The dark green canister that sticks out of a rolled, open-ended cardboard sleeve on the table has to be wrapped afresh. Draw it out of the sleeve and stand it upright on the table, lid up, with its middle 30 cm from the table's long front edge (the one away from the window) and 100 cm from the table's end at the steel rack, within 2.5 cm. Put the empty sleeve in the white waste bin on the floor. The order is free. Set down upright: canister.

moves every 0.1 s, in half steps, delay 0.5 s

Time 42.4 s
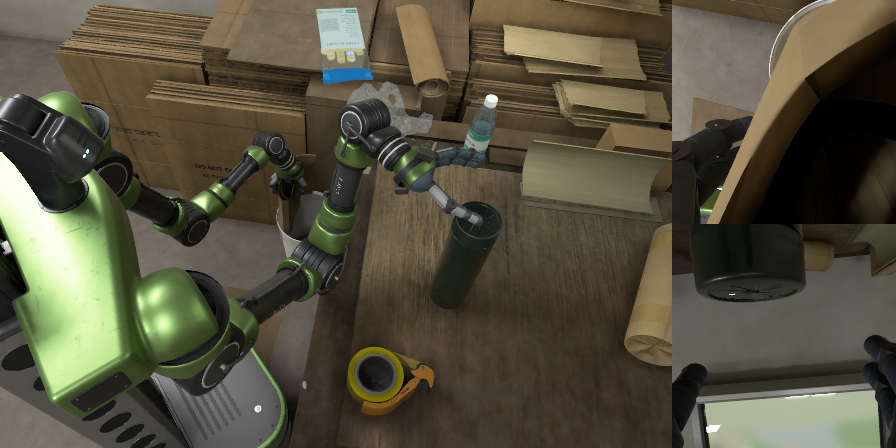C555 R569674396595528485516500599123t500429645i512570647m488570647e496735390 L469825515487599505599513494041t500531645i512473646m488473646e407771444

L509496489500498500500t500494499i500501500m500503499
L511496489
L511496491498496500500i500501500
L513496491
L513496491498496500500
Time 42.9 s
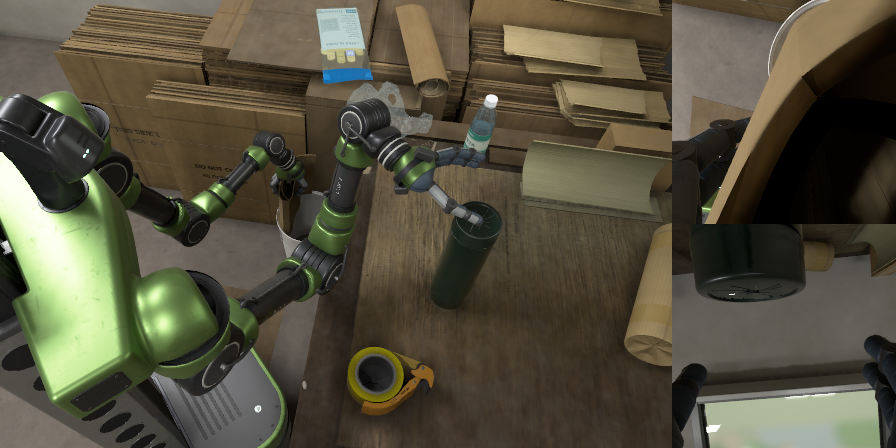C555 R569674396595528485516500599123t500429645i512570647m488570647e496735390 L470825514487599505599513494039t500530645i512475646m488473646e408771443

L513496491498496498500
L511496493496494498500m500504499
L513494495496492498500
L514494497496492498500
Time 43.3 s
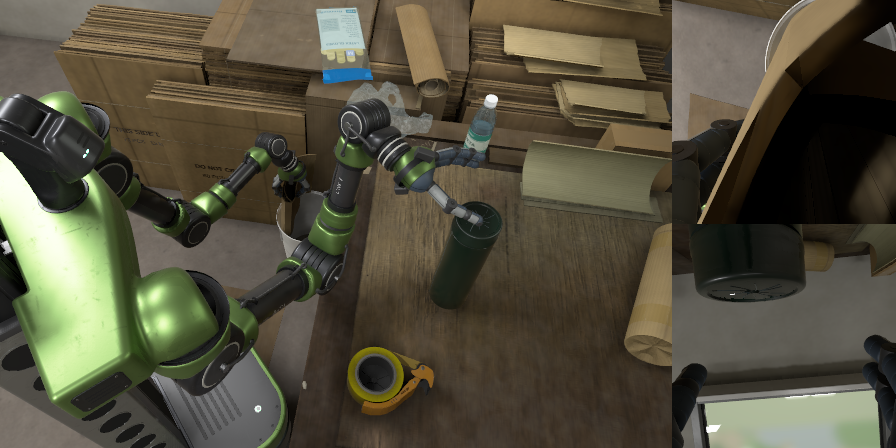C555 R569674396595528485516500599123t500429645i512570647m488570647e496735390 L471825513487599504599513495037t500529645i512475646m488473646e408771443

L514494499494492499500
L512496501494488497500
L512498503492486497500
L513498505491484495500
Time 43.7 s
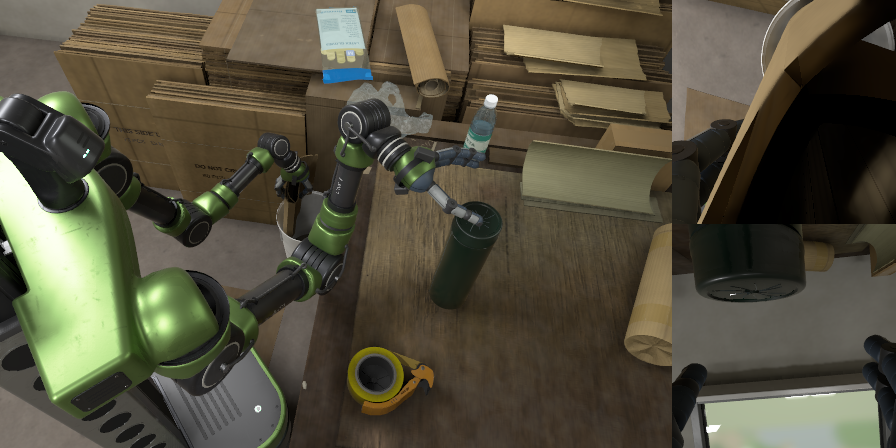C555 R569674396595528485516500599123t500429645i512570647m488570647e496735390 L474825512488599502599512498037t500529645i512475646m488473646e409771443

L511498509489484495500
L509500511489484495500
L505502513490482497500
L505502513492484497500
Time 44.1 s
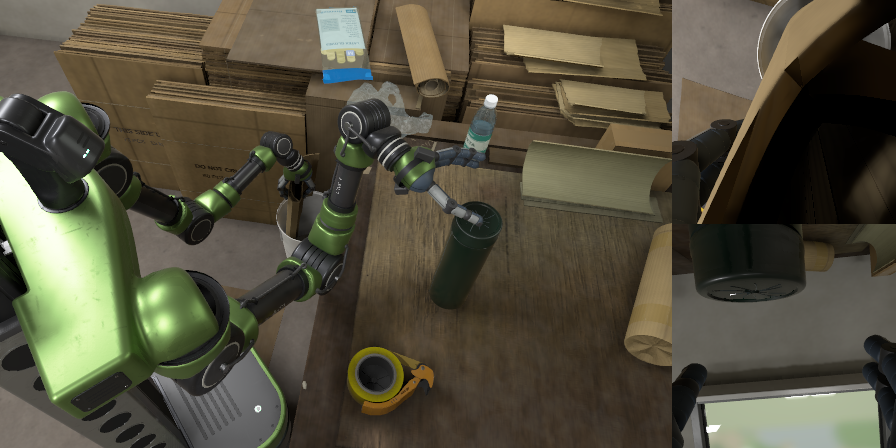C555 R569674396595528485516500599123t500429645i512570647m488570647e496735390 L476824512489599498599511503037t500529645i512475646m488473646e410770445

L503504514492484497500
L503504512492486497500
L501506510494488497500
L501508510494490497500
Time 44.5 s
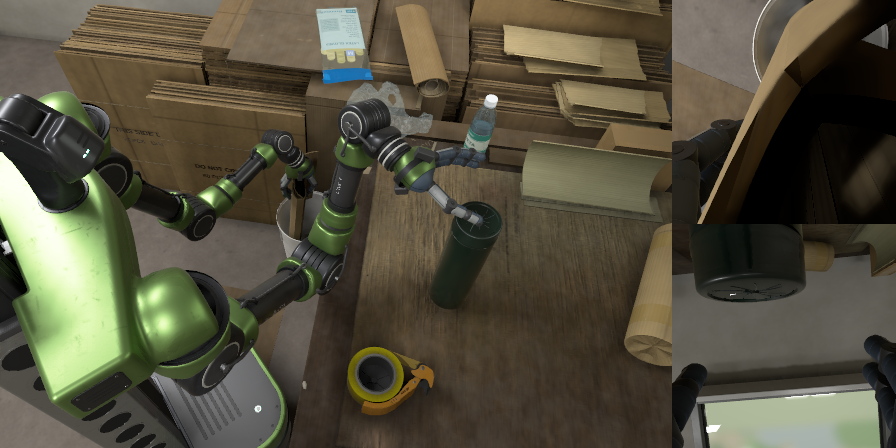C555 R569674396595528485516500599123t500429645i512570647m488570647e496735390 L478825513492599491599509511037t500529645i512475646m488473646e412769448

L499510508496490496500
L499510506496492498500
L498512504496492498500
L500512504
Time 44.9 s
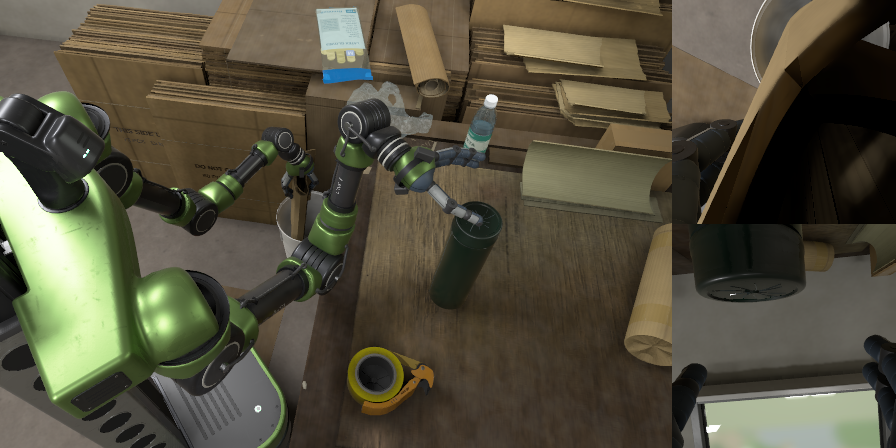C555 R569674396595528485516500599123t500429645i512570647m488570647e496735390 L478826515495599485598508520037t500529645i512475646m488473646e413767451

L500514502
L500512500
L500512498
L500512498498500500500
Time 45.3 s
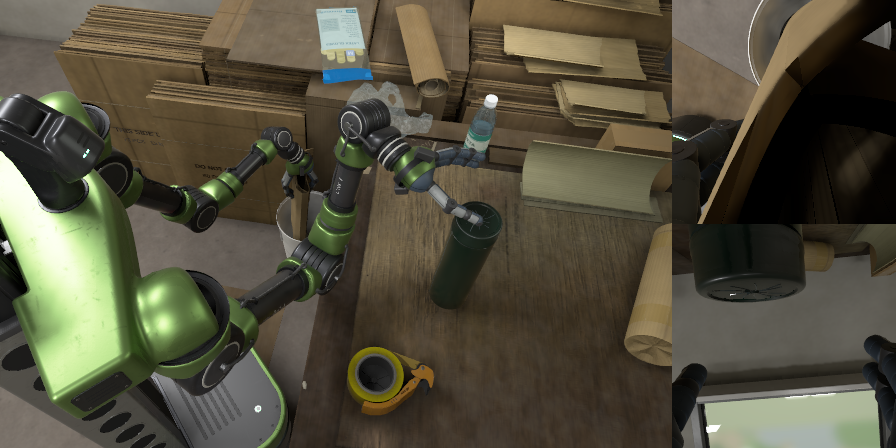C555 R569674396595528485516500599123t500429645i512570647m488570647e496735390 L478828517497598482597508525037t500529645i512475646m488473646e413767452

L500514498
L500514498
L498514498
L500512498
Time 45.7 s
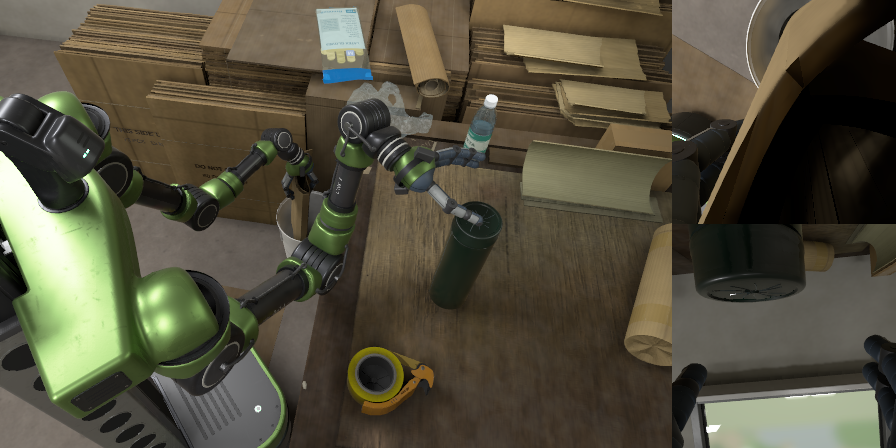C555 R569674396595528485516500599123t500429645i512570647m488570647e496735390 L479830517497598481596507526037t500529645i512475646m488473646e413766453

L500512500
L500512498
L500512498
L500512498
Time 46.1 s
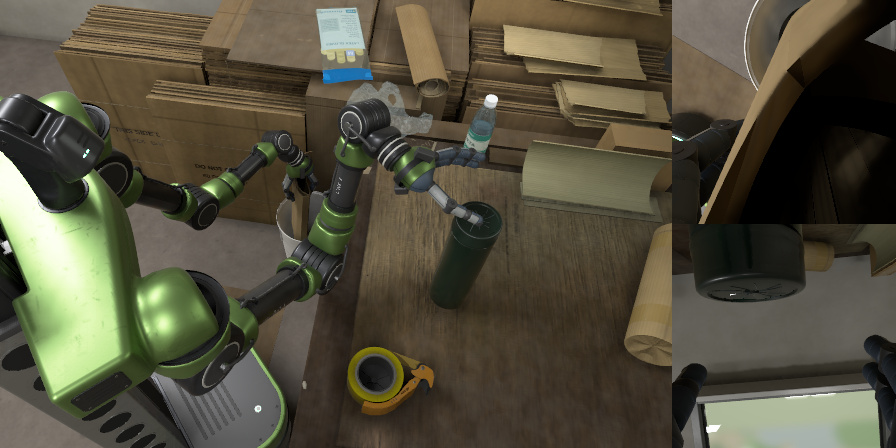C555 R569674396595528485516500599123t500429645i512570647m488570647e496735390 L479833517497598481596508526037t500529645i512475646m488473646e413766453

hold
hold
hold
L498498498
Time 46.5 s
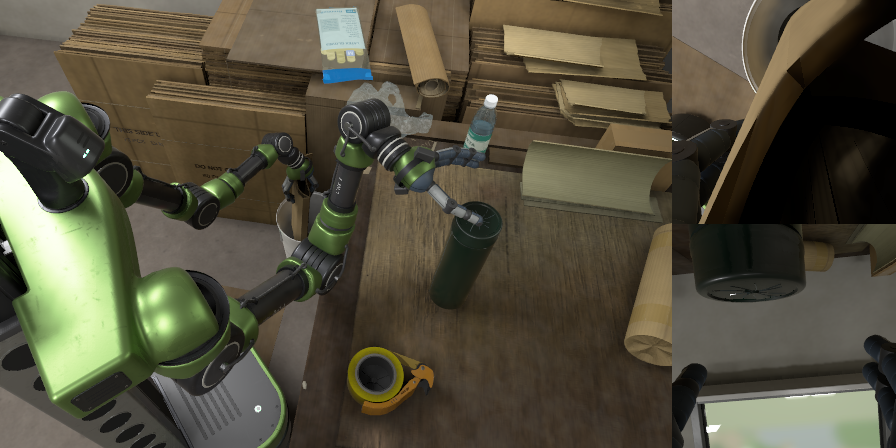C555 R569674396595528485516500599123t500429645i512570647m488570647e496735390 L479835517497598481596508526037t500529645i512475646m488473646e414766453

hold
hold
L500500498
L500504498
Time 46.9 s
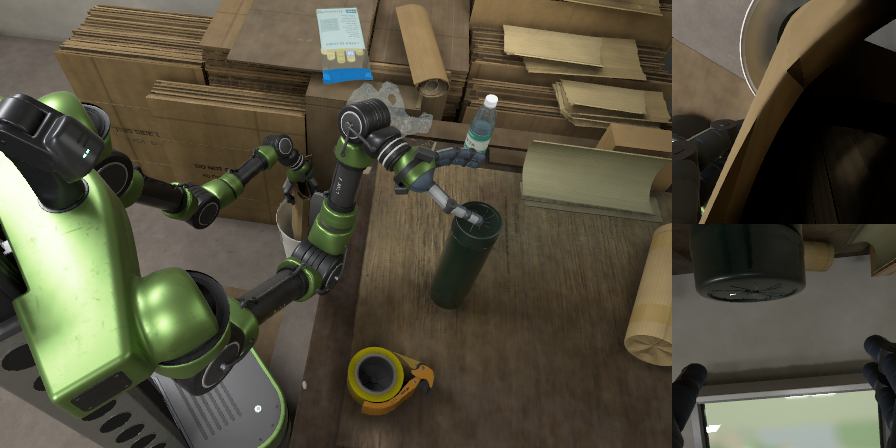C555 R569674396595528485516500599123t500429645i512570647m488570647e496735390 L479837517497598481596508526037t500529645i512475646m488473646e414766454

R500498498e505502506 L500510498e502510504
R500496498e507504509 L500516500e502520504
Re509506513 L500524500e502530502
Re511506513 L500530500e502532504
Re512506515 L498538498e502536502
Re512508515 L498542498e502542502
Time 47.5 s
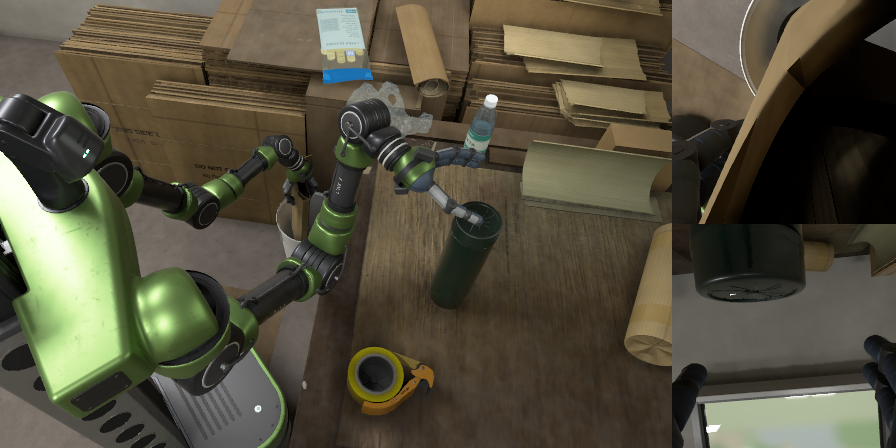C555 R569674396595528485516500599123t500429645i512570647m488570647e497735390 L479838517498598481596508526037t500529645i512475646m488473646e414766454

Re512508517 L498548498e502548502
Re514510517 L500550498e502552504
Re514508517 L500554498e502554504
Re512508517 L500554498e502554504
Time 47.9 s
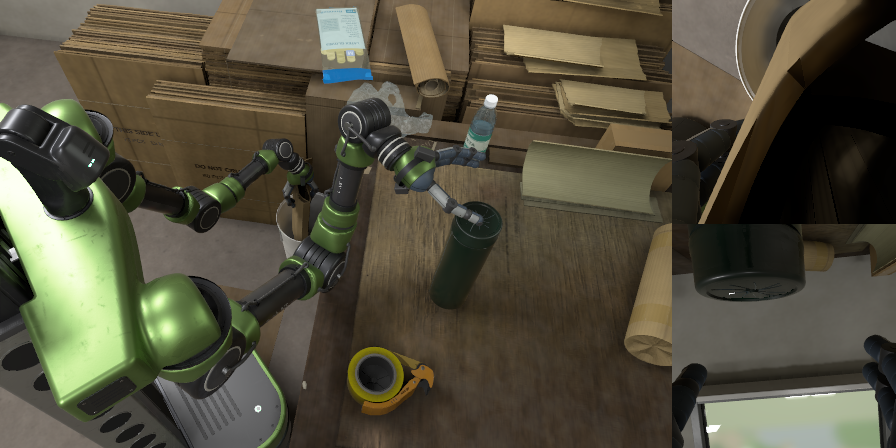C555 R569674396595528485516500599123t500429645i512570647m488570647e498736392 L479843517498598481596507526037t500529645i512475646m488473646e414771454

R498498496e512508515 L500554498e502554504
Re512508515 L500552498e502552504
Re509508513 L500550500e502550504
Re509506511 L500548498e502546504
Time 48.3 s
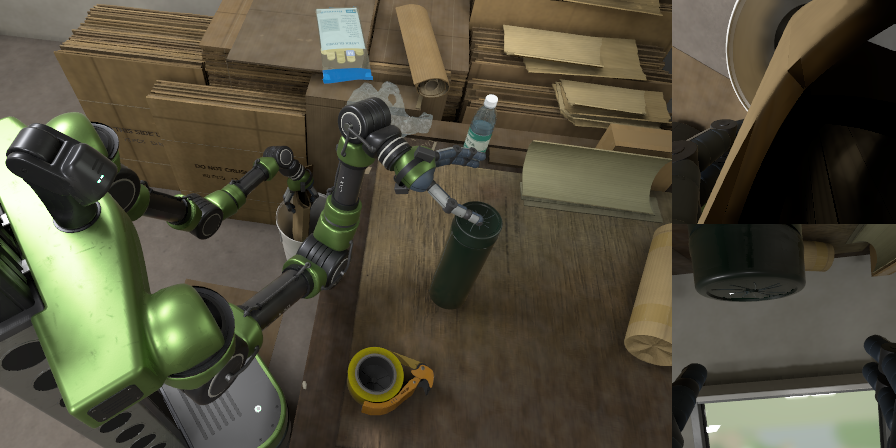C555 R569674396595528485516500599123t500429645i512570647m488570647e500737395 L479852517498598481596507526037t500529645i512476646m488474646e414780453

R500500498e507506509 L500544498e502542504
Re507506507 L500538498e502536504
Re505506506 L500530498e502528504
L500522500e502520504
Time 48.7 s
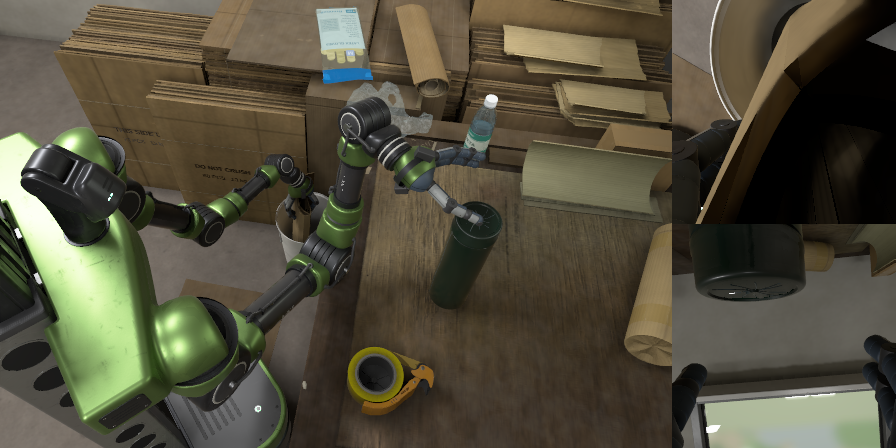C555 R569674396595528485516500599123t500429645i512570647m488570647e502739398 L479860517497598481596508526037t500529645i512475646m488474646e414789453

R498500496 L498514500e502514504
hold
L498504498
hold
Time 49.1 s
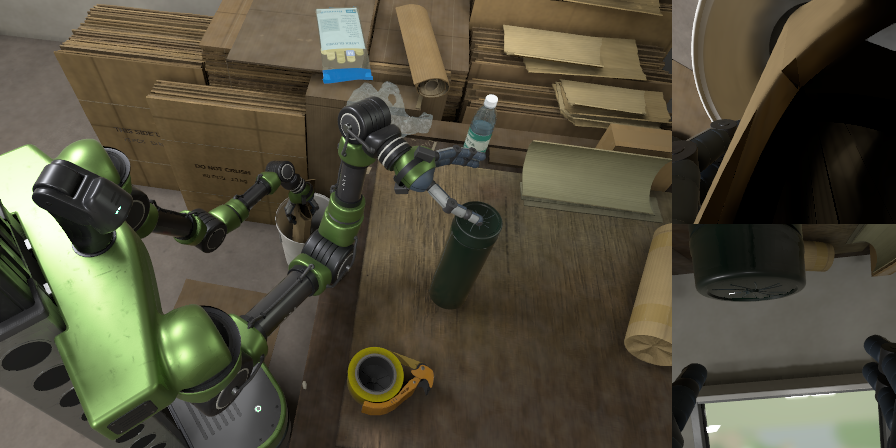C555 R569674396595528485516500599123t500429645i512570647m488570647e503739399 L479867517497598481596508526037t500529645i512475646m488474646e414796453

L500500498
hold
R500500498
hold
